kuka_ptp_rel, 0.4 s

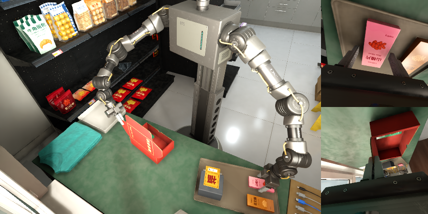R joints 68 20 -95 51 -50 27 28, 605 -119 185, -5 63 -78, -100 -9 0, 2. L joints -3 58 -18 47 -56 6 -11, 254 649 25, 14 -22 -96, 85 52 0, 76. Torso joints 929. Base. Camera 930 678 1073, -45 -57 -69, -74 67 -6

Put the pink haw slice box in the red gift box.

R: GRIP(0.1)
L: PTP_REL {A1 0.89, A2 -0.08, A3 -0.66, A4 -0.70, A5 -0.47, A6 -0.23, A7 -0.13}
L: GRIP(54.0)
